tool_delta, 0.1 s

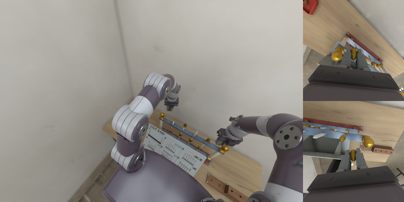R 402 627 218, 1 100 -1, 97 -1 -26, 19. L 139 657 486, 0 100 1, 100 0 -8, 20. Base. Camera 972, 0 76 65, 100 0 0

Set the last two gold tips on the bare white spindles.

R525448500501501482481 L458516497499499510481 B500500500
